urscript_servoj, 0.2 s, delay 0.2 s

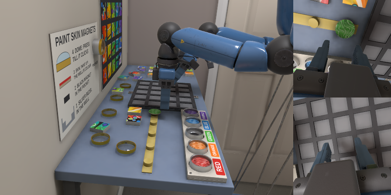R joints 0 -18 122 -3 -72 5, 436 -229 74, 52 -5 -85, -10 -100 0, 53. L joints -31 19 81 0 -100 26, 485 -31 49, 0 0 -100, -10 -100 0, 53. Torso joints 745. Base. Camera 568 732 362, -3 -93 -36, -100 1 4
servoj([0.0043, -0.3179, 2.1217, -0.0530, -1.2545, 0.0960]) # right
rq_move(112) # right
servoj([-0.5475, 0.3365, 1.4106, 0.0007, -1.7494, 0.4477]) # left
rq_move(110) # left
set_torso([0.745])
set_base([0.000, 0.000, 0.0000])

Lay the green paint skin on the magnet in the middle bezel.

servoj([-0.5205, 0.4246, 1.2345, -0.0013, -1.6575, 0.4196]) # left
set_base([0.000, 0.000, 0.0001])
